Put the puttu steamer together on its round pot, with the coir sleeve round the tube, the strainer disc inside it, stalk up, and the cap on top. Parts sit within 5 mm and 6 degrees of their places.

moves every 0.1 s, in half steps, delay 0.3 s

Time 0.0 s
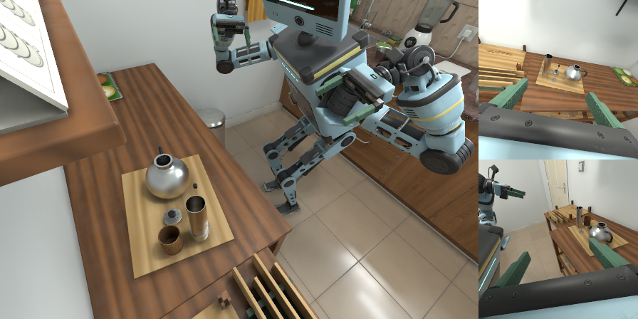C548 R500587470515533407402493482110e491640549 L562580366415543470464493593110e658612359

hold
R500494500e499488513 L500494500e510490508
R502480500e499466533 L502480502e522472518
R502462502e501444541 L502464502e525454519
R502450502500500502500e502434538 L502452502500500502500e519446514
R502448500e503430532 L502448500e514442509
R500450500e506436529 L500450500e512444508
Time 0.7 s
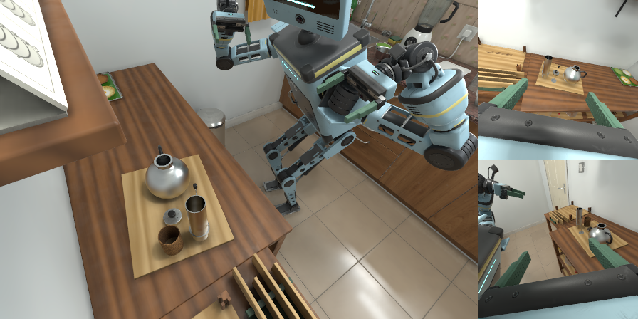C548 R501584469515533407402493482110e490637552 L562577366415543470464493593110e660609361

R498456500e508444527 L498456500e511446506
R498466500e512454526 L498466500e512452508
R498482500500500498500e514468526 L498482498500500498500e517462511
R498498498e511486520 L498496498e512480510
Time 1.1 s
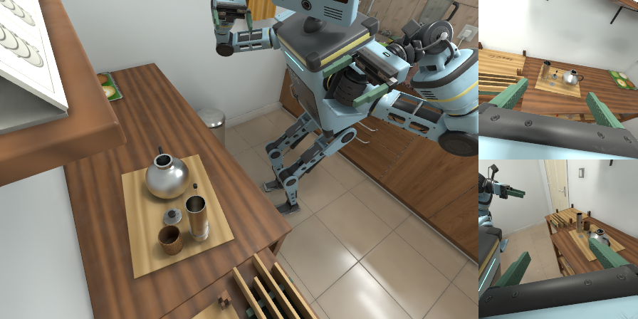C548 R501572470515534407402493482110e491621560 L563566366414542470464493593110e663596363

L498502500
hold
hold
hold
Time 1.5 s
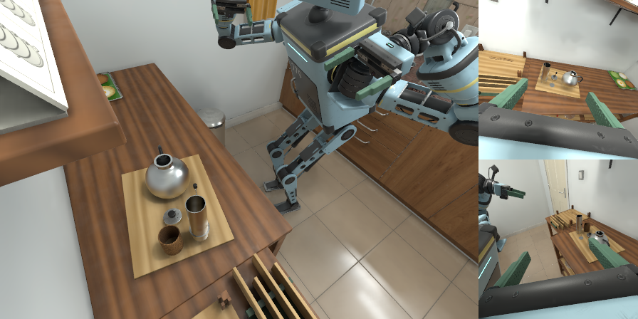C548 R500570469515533407402494482110e494614565 L562563366415543470464494593110e666588365

B503501501
B511504503
B524509507
B536514511
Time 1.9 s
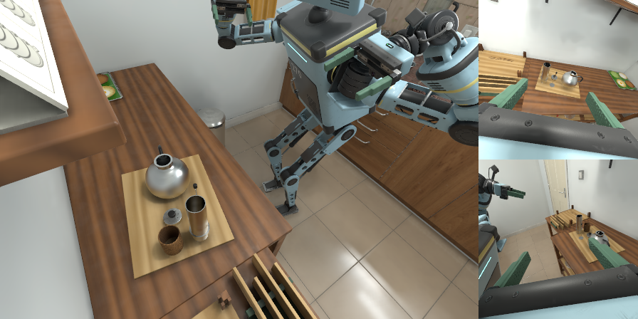C548 R500569469515533407402493482110e493614564 L562562366415543470464494593110e666588365

B546517515
B553520517
L498500498 B556521517
B554521517
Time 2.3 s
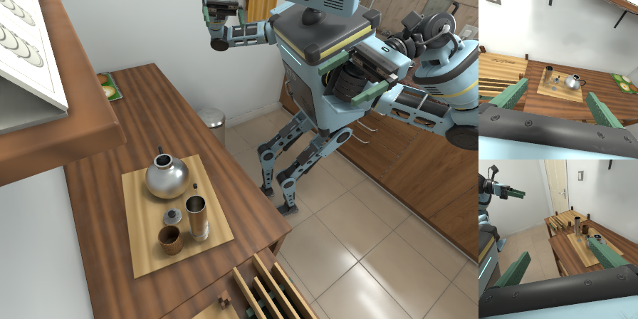C548 R491569459517533407402493480110e484614557 L555562358415542468462494592110e661588360

B551519516
B543516514
B534513511
B522509507
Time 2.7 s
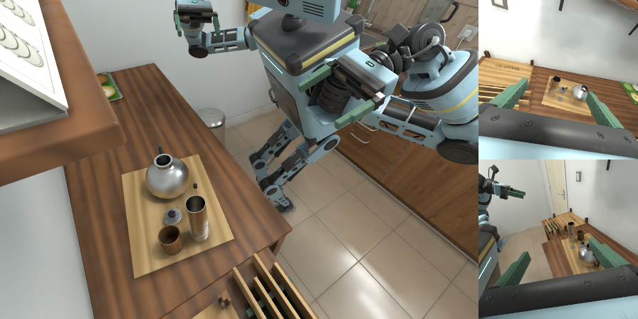C548 R471569437522533408404494474110e460614535 L541563339417543464457493590110e646588348

B509504503
hold
R506498507
hold
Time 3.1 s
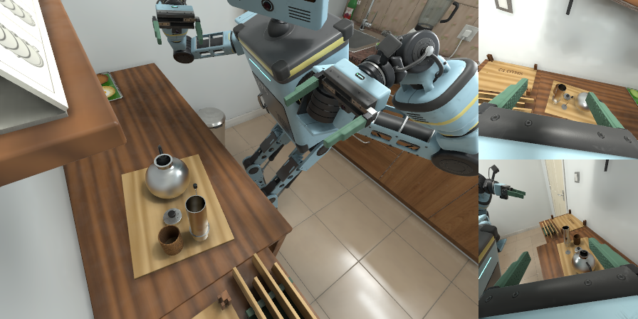C548 R461570424525533409404494471110e444614519 L533563328418543461454493589110e637588339

hold
hold
hold
hold
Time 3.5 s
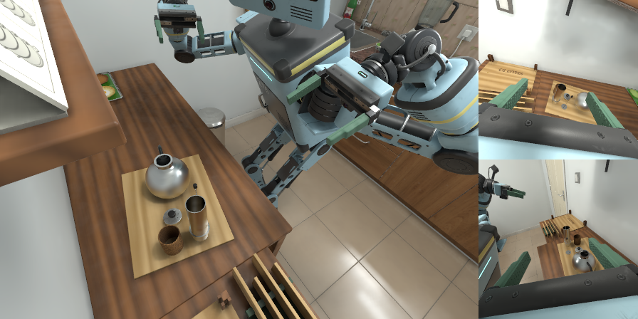C548 R462569425525533409404493472110e445614519 L534562329418543461454494589110e638588339

L491510498505498493490
L476522495507498484480
L451542492510496479500
L432560490513496477488
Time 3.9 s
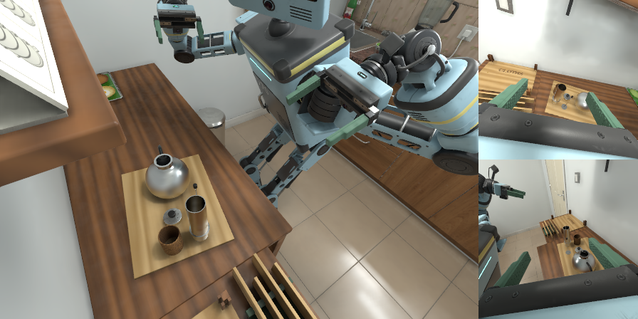C548 R462569425525533409404493472110e445614519 L534563329419543461454493589110e638588339

L422570489513496475500
L421568487513496475500e387490414
L434556490512496479500
L451544492509496484500
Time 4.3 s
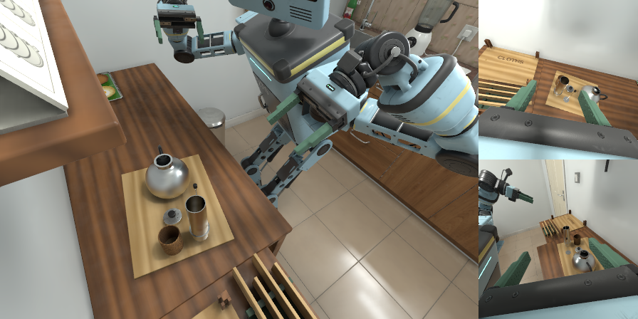C548 R462569425525533409404493472110e445614519 L522573327428560464451494587080e629579330

L461538492507496486500
L455542491509496486500e367586453
L436556489510496479500e362576469
L424566490511496475500e380544485
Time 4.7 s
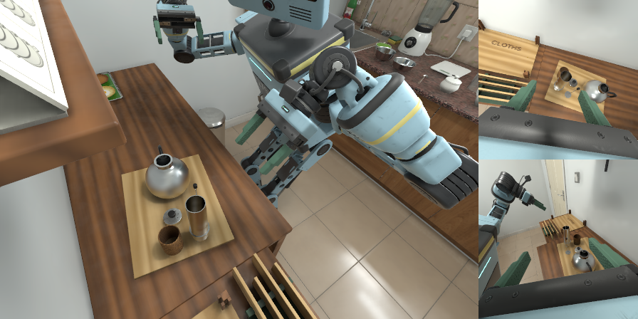C548 R462569425525533409404493472110e445614519 L509585325440573467447495585080e604582314

L420570491512496473500e407520494
L422572490513496475500e422502501
L424572490511496477500e433502502
L434570488510496479500e438508507
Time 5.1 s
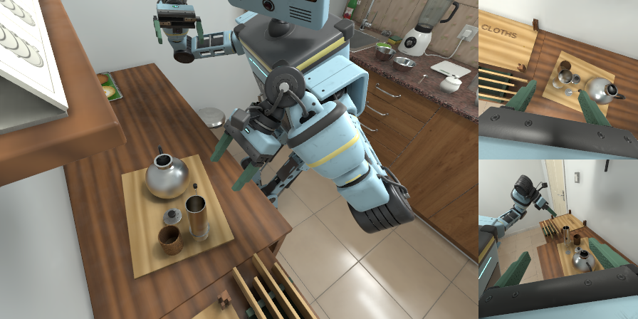C548 R462569425525533409404493472110e445614519 L494598323454584473444496583080e577597307

L453564492507496484500e457516507
L474548495504498491500
L489526498
hold
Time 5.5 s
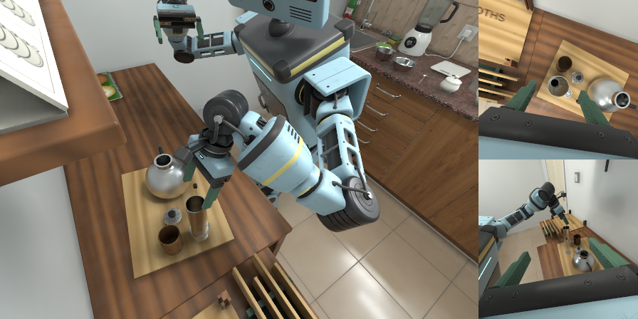C548 R462569425525533409404493472110e445614519 L479614321471593479441499581080e560599307

hold
hold
L502526500
L504552501
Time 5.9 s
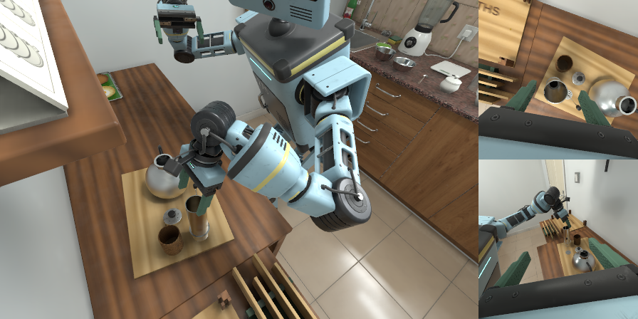C548 R462569425525533409404493472110e445614519 L477619320473594480441500580080e557601308

L504564501
L502562502502500500500
L500550502
L500532500500500500460
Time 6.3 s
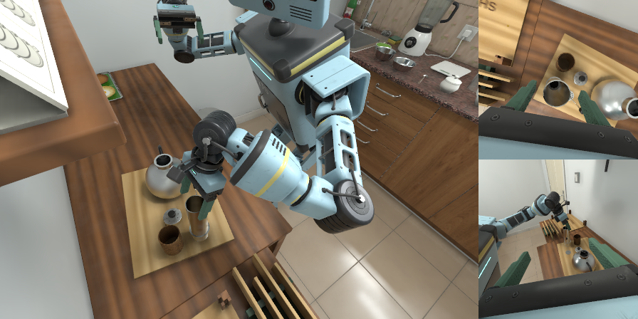C548 R462569425525533409404493472110e445614519 L477626320473594480441500580080e559603308

L500518500
hold
hold
L500500500
